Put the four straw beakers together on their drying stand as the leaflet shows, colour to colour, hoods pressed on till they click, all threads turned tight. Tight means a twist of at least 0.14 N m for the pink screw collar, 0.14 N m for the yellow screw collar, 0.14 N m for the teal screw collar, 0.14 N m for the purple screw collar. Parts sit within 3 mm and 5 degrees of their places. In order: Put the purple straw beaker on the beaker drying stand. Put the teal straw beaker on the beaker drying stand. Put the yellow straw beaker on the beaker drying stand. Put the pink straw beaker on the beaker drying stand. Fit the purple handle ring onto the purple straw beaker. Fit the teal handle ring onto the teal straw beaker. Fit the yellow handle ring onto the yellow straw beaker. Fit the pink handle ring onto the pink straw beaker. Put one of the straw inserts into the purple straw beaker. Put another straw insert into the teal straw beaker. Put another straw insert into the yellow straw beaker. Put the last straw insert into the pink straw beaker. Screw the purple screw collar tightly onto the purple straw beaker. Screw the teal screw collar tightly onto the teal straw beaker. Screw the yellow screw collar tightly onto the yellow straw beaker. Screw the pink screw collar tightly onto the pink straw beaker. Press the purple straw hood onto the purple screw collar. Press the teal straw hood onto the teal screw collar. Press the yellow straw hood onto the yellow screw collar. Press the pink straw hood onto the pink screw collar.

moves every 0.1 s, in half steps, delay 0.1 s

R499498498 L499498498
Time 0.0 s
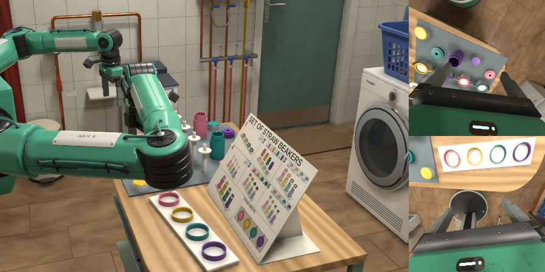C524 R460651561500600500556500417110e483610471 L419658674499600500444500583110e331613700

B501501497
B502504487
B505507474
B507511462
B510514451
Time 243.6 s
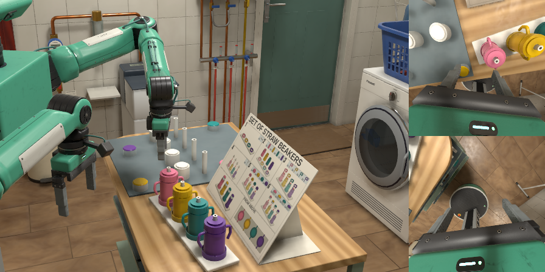C524 R431651497500600500471500404110e392611413 L468677610501600500501500400070e443600698

L448516598501490502500e408524583
L449520595501490502500e405526573
L450522593500490500500
L450524593500490500500
L450524593500488500500
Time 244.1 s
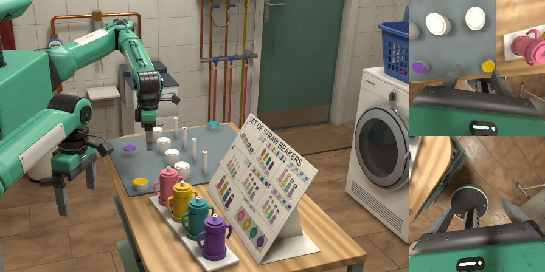C524 R431651497500600500471500404110e393611413 L455681635501600499509499400070e418607719

L451524592502488499500
L450524593503488501500
L450524593501490502500
L451524592500492500500
L451528592502492499500e364550504
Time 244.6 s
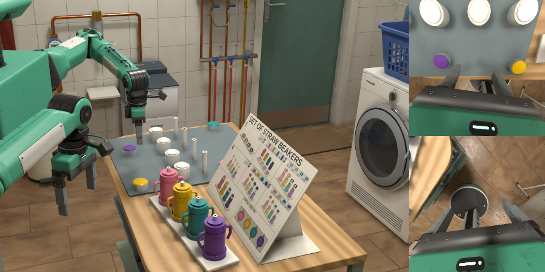C524 R431651497500600500471500404110e393611413 L441688662500600499520499402070e376622732

L452530589502494499500
L457534577500494500500
L466536564
L477534542503498501500
L487530523
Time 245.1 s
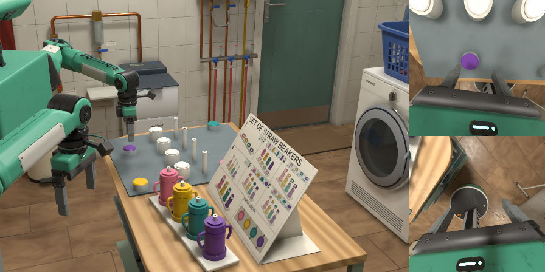C524 R431651498501600500471500404110e393611414 L432696681501600499524499403070e353630730

L495518507
L498506501
hold
L497498499
hold
hold
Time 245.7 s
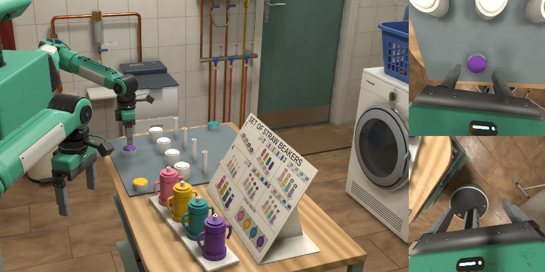C524 R431651498500600500471500404110e393611414 L430700684500600500525500403070e350629730

hold
L499498498
hold
L499498498
L499498498
hold
L497502499
L497510499
